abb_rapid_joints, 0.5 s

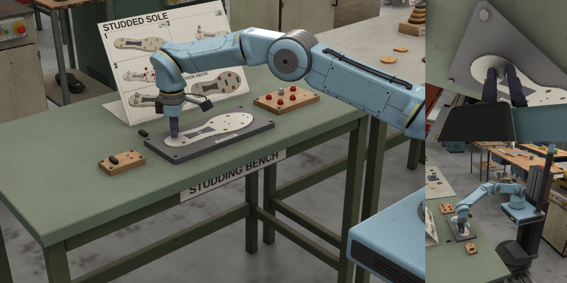R joints -23 66 3 42 -28 86 -48, 708 284 920, 0 0 -100, 74 -67 0, 16. Torso joints 528. Base. Camera -480 1065 1608, 71 -54 -45, -62 -79 -3
MoveAbsJ [-22.8,65.8,2.7,41.5,-27.7,86.4,-48.5], vmax, fine, tool0;
g_MoveTo 15.5;
Set_torso [528.0];
Set_base [0.0,0.0,0.0];

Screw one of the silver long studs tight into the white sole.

MoveAbsJ [-25.9,68.7,-8.3,35.3,-19.1,91.0,6.8], vmax, fine, tool0;
g_MoveTo 0.0;
Set_base [0.0,0.2,0.0];
